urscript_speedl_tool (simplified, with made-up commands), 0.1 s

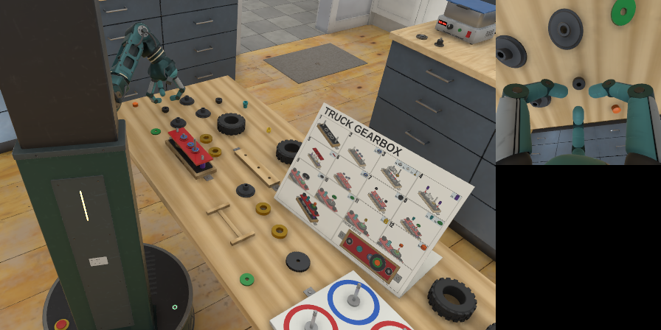R -253 786 1328, 0 100 0, -99 0 11, 36, tips 0 -26 136, 23 13 137, -23 13 137. Base. Camera 836, 3 63 78, 100 -5 0

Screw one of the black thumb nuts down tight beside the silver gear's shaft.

speedl(in_tool([0.008, 0.001, 0.062, 0.00, 0.00, 0.00]), a=5)
rq_move(193)
set_thumb([0.000, 0.000, 0.000])
set_index([0.000, 0.000, 0.000])
set_middle([0.000, 0.000, 0.000])
set_base([0.000, 0.000, 0.00])
